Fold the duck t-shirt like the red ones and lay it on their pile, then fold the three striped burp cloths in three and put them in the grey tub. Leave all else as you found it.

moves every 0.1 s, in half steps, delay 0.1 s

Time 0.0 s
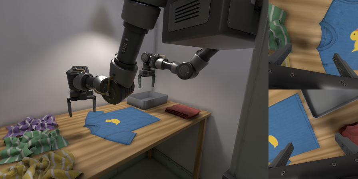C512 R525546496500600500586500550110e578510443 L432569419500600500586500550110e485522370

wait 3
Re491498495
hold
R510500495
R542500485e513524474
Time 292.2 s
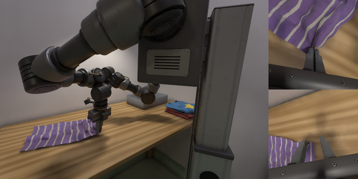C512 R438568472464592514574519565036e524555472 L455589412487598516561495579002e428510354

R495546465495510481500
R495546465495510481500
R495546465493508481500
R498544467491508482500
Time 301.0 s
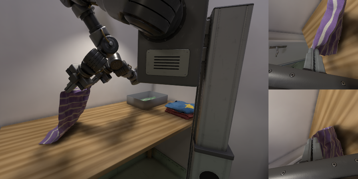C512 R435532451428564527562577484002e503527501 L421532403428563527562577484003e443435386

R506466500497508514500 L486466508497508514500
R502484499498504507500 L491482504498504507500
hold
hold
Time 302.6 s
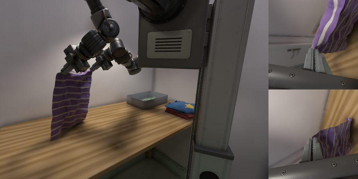C512 R436511451423557529554582480002e499508504 L418511404424558529554582480003e448416387

R501458502e500458500 L500460500e501462502
R500460500e500460500 L500460500e501462502
R500460500e500458500 L500458500e501460502
R500458500e500456500 L500458500e501460502
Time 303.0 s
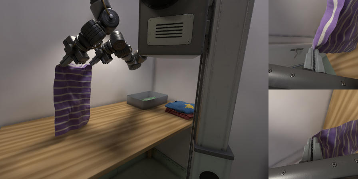C512 R436502451423557529554582480002e499499504 L418502405424558529554582479003e448408387

R500464500e503458503 L500464500e500466506
R500478500e504464505 L500478500e501480513
R500492500 Le501494508
L500498500
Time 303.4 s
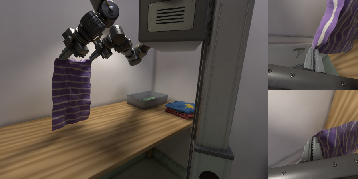C512 R436496451424557529554582480002e499491504 L418496404424558529554582479003e448400388

hold
hold
hold
R502498499
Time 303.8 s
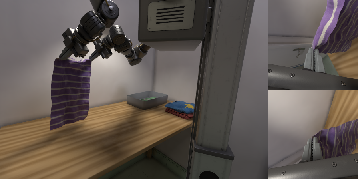C512 R436496451424557529554582480002e499490505 L418496404424558529554582479003e448400388

B500500494
B500500481
L501498502 B500500465
R502500506 L502498506 B500500451
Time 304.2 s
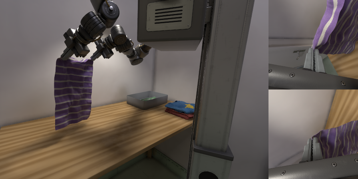C512 R438496454425557532553582478002e502490506 L419496409425558532553582478003e448400391

R505498506498502501500 B500500440
B500500434
L504500503 B500500430
B500500429
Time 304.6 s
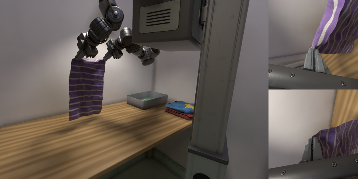C512 R454496475432557546547582468002e524490512 L426496433432558545548582468003e451400408

B500500434
B500500441
L499498498 B500500452
R499500499 B500500466
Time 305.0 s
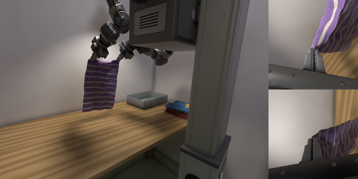C512 R474496491442557558540582459002e551490514 L439496456442558558541582459003e459400427

L496500496 B500500480
R496500496
L497500494
hold
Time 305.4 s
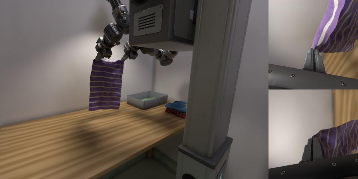C512 R479496495445557561538582457002e560490514 L443496461445558561539582457003e462400433

hold
hold
hold
hold
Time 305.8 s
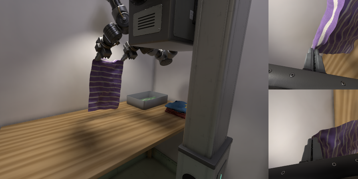C512 R479496494445557561538582457002e560490514 L442496461445558561539582458003e462400433

hold
hold
hold
hold
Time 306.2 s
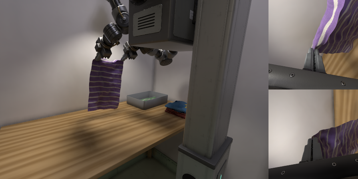C512 R479496494445557561538582457002e560490514 L442496461445558561539582458003e462400433

hold
hold
hold
hold
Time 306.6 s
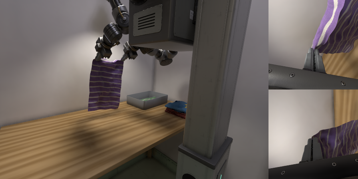C512 R479496494445557561538582457002e560490514 L442496461445558560539582458003e462400433

hold
hold
hold
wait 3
R492500512 L489502509
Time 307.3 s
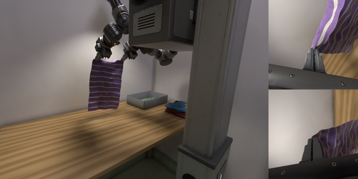C512 R479496494445557561538582457002e560490514 L442496461445558560539582458003e462400433

R483500525 L478506521
R471500538 L466514534
R461500546 L457520545
R458500549 L455526546
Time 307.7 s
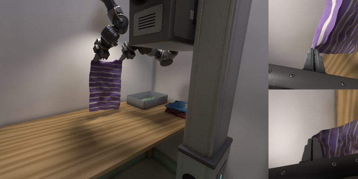C512 R475496500445558561538582457002e560491513 L437498466445558560539582458003e453401431

R458502549 L457528545e414544467
R460514547499498499500 L458532546499502499500e399564457
R460530544497498497500 L460536544496502496500e401572451
R473546527494500495500 L472546528494500495500e427574464
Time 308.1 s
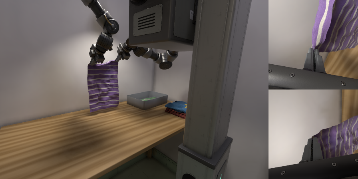C512 R466498511446559559540581456002e559497509 L428505476445559559539581456003e435411423

R490556508493500493500 L490554508493500493500e451570474
R509562490491500492500 L511560491490502491500e465566482
R523562478490500491500 L523562480490502491500e481554491
R532556467488500492500 L528556472490500491500e496538502
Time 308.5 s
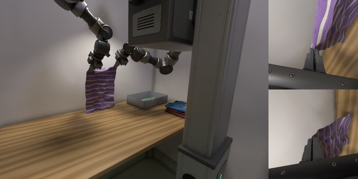C512 R464511512449565556544576452002e559505501 L426517478449566556544575451003e423426417

R535550462488500492500 L532550464490500491500e503528508
R538546459490500491500 L535544462490500491500
R540544456491500489500 L535544462491500492500
R539542457493500493500 L535542462493500493500
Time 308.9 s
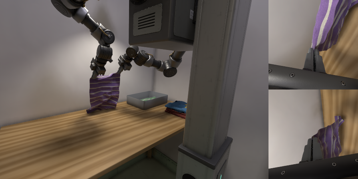C512 R471520505453572551548570447002e565510497 L432526471453572551548569447003e423433418

R538544459494502495500 L535540462494500495500
R538542459496500496500 L538540461496500496500
R538540459496500496500 L536540460497500497500e527530524
R539540457496500496500 L536540460497500497500e535524529
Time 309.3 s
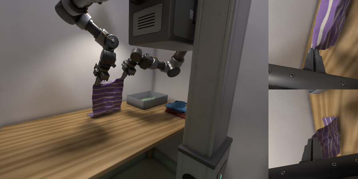C512 R480531495456576548551565444002e571510499 L441536462457576548551565444003e425440421

R538540456496500496500 L536538460496500496500e535526524
R538542459496500496500 L536540460496500496500
R536544457494500495500 L535542462496500496500
R536544457494500495500 L534542460494498495500
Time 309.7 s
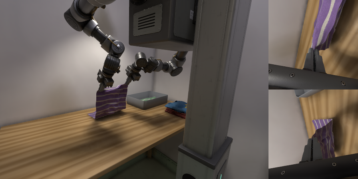C512 R488538487458578546552563442002e575509501 L448544454458578546552562442003e432447426

R536544457493500493500 L534542460493500493500
R538544459493500493500 L535542462493500493500
R539546457491500492500 L536542463493500493500
R538544459493500493500 L535542462491500495500e522538506
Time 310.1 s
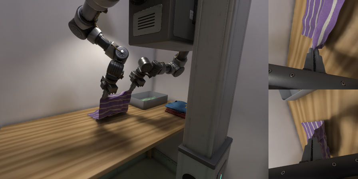C512 R496549477462582542555557439002e578510501 L456554445462582542556557439003e436456427

R538546459493500493500 L535544462491500495500e519540503
R536546460491500492500 L535544462491500492500e517538496
R538546459491500492500 L535544462491500492500e511540494
R536546460491500492500 L536544460491500492500e508544488
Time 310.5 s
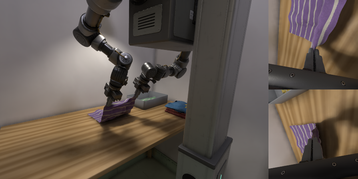C512 R504559468467587537558550436002e581512498 L463564437466587537558550436003e440465428

R536546460490500491500 L536544460491500492500
R538548459488500492500 L535544459490500491500e496548475
R535546462491500492500 L535544462490500491500
R528536469493500493500 L528536469494500492500
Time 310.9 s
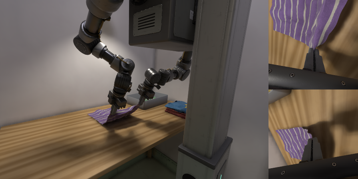C512 R512569460472591531561542433002e586516493 L471573428472591530561542433003e441475424

R520526475494500495500 L520524478495500493500
R511514488 L509512487
R504504496499500499500 L504504496
R500500500
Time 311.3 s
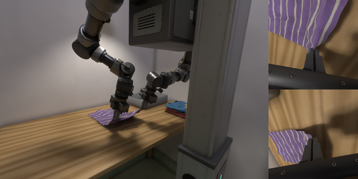C512 R516574455475593528562538431002e589518490 L475578424475593528563537432003e441481421

hold
hold
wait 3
Re510502492
Re516506485
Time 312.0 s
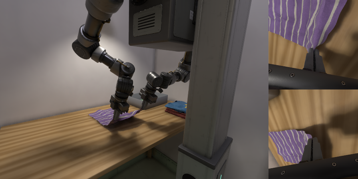C512 R516574455475593528562537431002e589519489 L475578424475593528563537432003e441481421

Re520510481 L501500499
R499500501e519512479 L500500500
R490498508497500497500 L494498503497500497500
R480494517496500496500 L488498510494500497500e467492483
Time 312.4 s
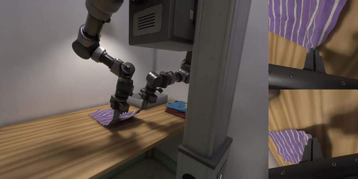C512 R516574455475593528562537431002e593520486 L475578424475593528563537432003e441481421

R470494527493500493500 L480496519493500493500e447490466
R461494537491500492500 L473496524490500491500e438488455
R461496540490500491500 L470496527488500489500e441488455
R458496543491500489500 L469498528490500488500
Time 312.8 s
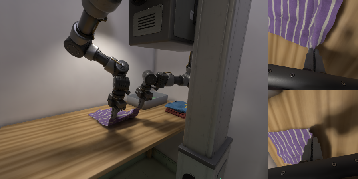C512 R511573460479595523564531430002e596528467 L472577427478595523564532430003e432479415

R457498545490500488500 L469500531490500488500
R458498546488500489500 L470500533488500489500
R459500542490500491500 L472500531488500489500
R459500542490500491500 L472502531488500489500
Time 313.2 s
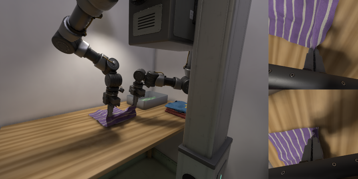C512 R501573470487598513566519427002e584532452 L464577434487598514566519428003e424475409

R459508542488500489500 L470508530490500491500
R461518540490500491500 L469514528490500491500
R462528539490500491500 L470522530491500489500
R466536537490500491500 L473528527491500489500
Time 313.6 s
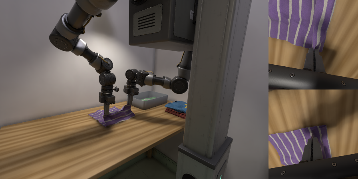C512 R493575479495600505567507426002e568531450 L458579441494600506567508426003e422472409

R470540533490500491500 L477530525490500491500
R473542527491500492500 L478532524490500491500
R477546522491500492500 L480536519491500492500
R483550519493500493500 L482540516491500492500
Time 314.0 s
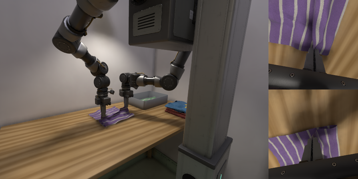C512 R486583486502600497567497426002e554527453 L453585447502600498567497426003e425475410

R487544515494500495500 L486538512491500495500
R492534509496500496500 L491528510496500496500
R496516504497500497500 L496514504
R500504500 L500504500500500500500
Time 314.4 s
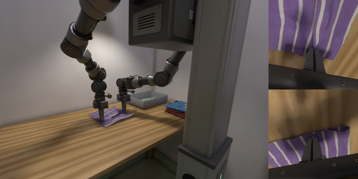C512 R483593489506599492567490426002e546523456 L450593450507599492567490427003e431481413

hold
hold
hold
R499500501493500493500 L499500501493500493500
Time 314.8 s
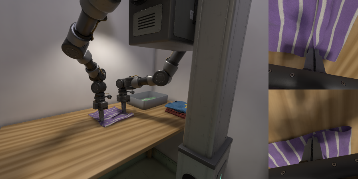C512 R483593489507599492567489426002e545522456 L450594450507599492567490427003e432481413

R499500501485500487500 L499500501484500485500
R497500503481500483500 L499500501481500483500
R497500503481500483500 L497500500479500484500
R497498503481500483500 L499502499479500484500
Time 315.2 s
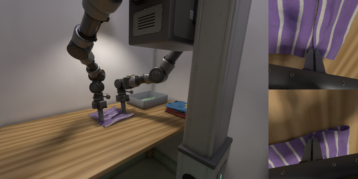C512 R483594490515597483565478428002e538518460 L449594450515597484566478428003e437482417

R499496501484500485510 L500498500484500485510e597532536
R499496501493500493507 L500494506494500495507
R499496501501500501514 L499494507503500503514
R499498501506500505500 L497498500506500505500
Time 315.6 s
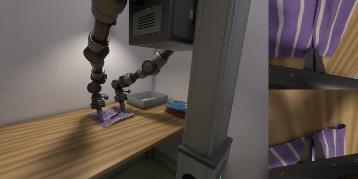C512 R482593490524593473563464431012e528508468 L449593450524593473563464431003e453487424

R496498502507500507517 L494498500506500505515
R497498503507500507500 L496498504507500507500
R499500504507500507500 L496498507507500507500e468496485
R496502507509500508500 L492500512509500508500
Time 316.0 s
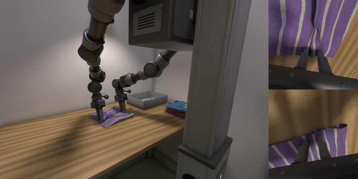C512 R481593491520595477564470429025e532512465 L448593451520595478564470429024e446485421

R489502512512500511500 L485502516512500511500
R484502515515500513500 L477502525515500513500
R480502522518500516500 L470502533518500516500
R480502525518500516500 L469500534518500516500
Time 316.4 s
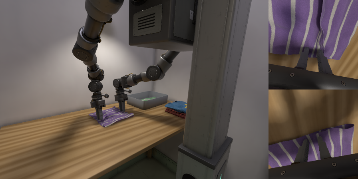C512 R479593493512598486566481427025e536516462 L445593454512598486566481427024e440484418

R480498525515500513500 L470496533515500513503
R483490522510500509500 L474490528510500509500
R484482521506500505506 L480482522506500505506
R487472518504500504500 L484472518506500503500
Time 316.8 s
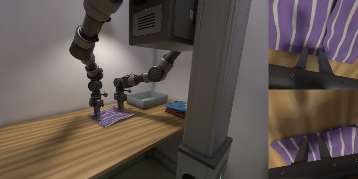C512 R475593498504600496567494426025e538517462 L439593461503600496567495426026e438482417

R489464515504500504508 L487464515506500503503
R492464512 L489464509503500503500
R496470507501500501500 L494470503
R499482504501500501500 L499482501501500501500
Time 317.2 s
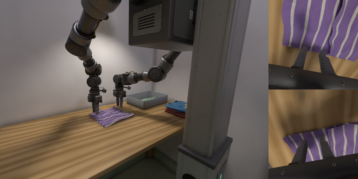C512 R473586502500600499567499426033e538517463 L436586464500600500567500426033e433477417

hold
hold
hold
hold
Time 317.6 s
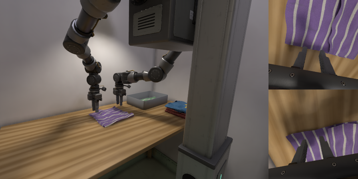C512 R472584502500600500567500426033e539517463 L435583465500600500567501426033e431476416

hold
L501502499
hold
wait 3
Re505506507
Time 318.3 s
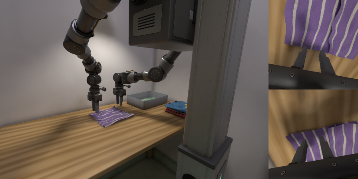C512 R472584502500600500567500426033e539517463 L436584464500600500567500426033e432476416

R500498500e506514505 L501498501e496500502
Re504522501 Le490502502
Re501526499 Le487506499
Re503532500 Le484508496
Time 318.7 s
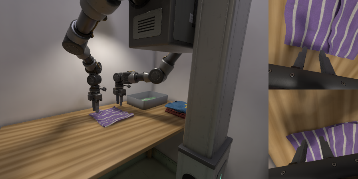C512 R472583502500600500567500426033e539520464 L436584465500600500567500426033e430476416

R500498500e501536501 Le483510498
Re501540501 L499498499e481512497
Re500540503 Le481512497
Re500540503 Le484514496
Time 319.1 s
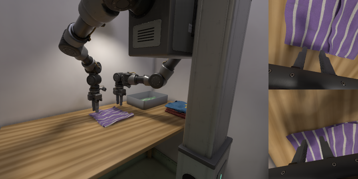C512 R472583502500600500567500426033e540527464 L436584465500600500567500426033e427478415

Re497538503 Le486514498
R500500500e496538504 Le486514498
Re496538504 Le487512499
Re496538504 Le489514498
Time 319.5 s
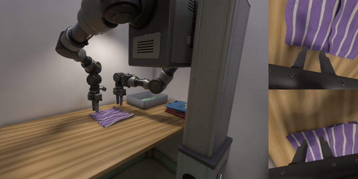C512 R472583502499600500567500426033e540536464 L436584465500600500567501426033e423481415

Re495534506 L500500500e490516496
R500500500e495530506 Le493514499
Re496524504 Le494510500
Re497518503 Le497508500
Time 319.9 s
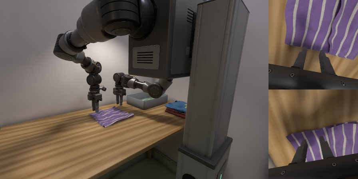C512 R472583502500600500567500426033e539543465 L436584465500600500567500426033e421484414

R500502500 L500502500
Re499508501 Le500504500
hold
hold
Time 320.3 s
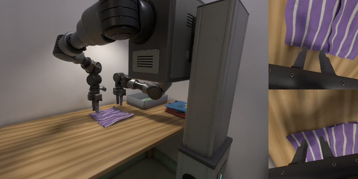C512 R472584502500600500567500426033e539546466 L436584465500600500567500426033e420485414

hold
hold
R495500509 L493500507
R487500518500500500503 L485500516499500499503
R479502526499500499500 L477502525
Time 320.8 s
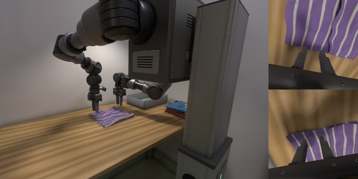C512 R472584503500600500567500426033e538546466 L435584465500600500567500426033e420485414

R475506531 L472506531
R473508532 L469508531
R476508529500500500500 L473508530499500499500
R477508528 L474510528
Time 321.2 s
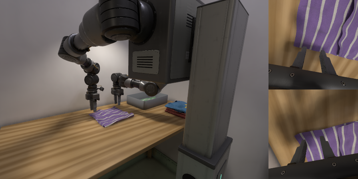C512 R467585509501600499567499426036e533541470 L429585471501600499567499426036e425486418

R480512525500500500500 L477514525
R483520525499500499500 L477520522500500500500
R484526521 L478528521499500499500
R487532515499500499500 L484536515
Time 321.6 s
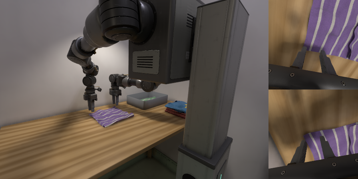C512 R462588515501600498567498426036e527534474 L424588477502600498567498426036e433490424

R492536509 L491538510497500500500
R497532503 L495532506
R500524500500500500495 L500520506501500501495
R500512500
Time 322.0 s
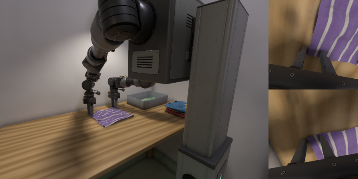C512 R460595517502600497567496426036e524530476 L422595479503600497567496426036e449500431

R501506499500500500491 L501508499500500500491e490496496
R501506499 Le487492496
R503506500500500500492 L499508499500500500493e490498496
L500508497e493502496
